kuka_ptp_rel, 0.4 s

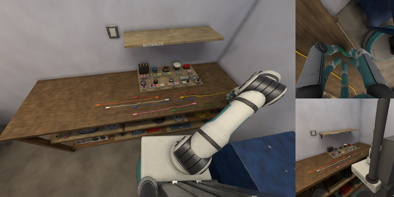R joints 53 53 64 1 64 -151, 467 -544 34, 0 2 -100, -13 99 2, 37, tips 0 -37 147, 18 -6 147, 13 17 147, -13 18 147, -17 -6 147. Torso joints 587. Base. Camera 15 182 724, 58 -2 -81, -3 -100 0

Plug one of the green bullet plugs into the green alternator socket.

PTP_REL {A1 0.04, A2 0.97, A3 0.14, A4 0.01, A5 -1.11, A6 -0.06}
GRIP(37.8)
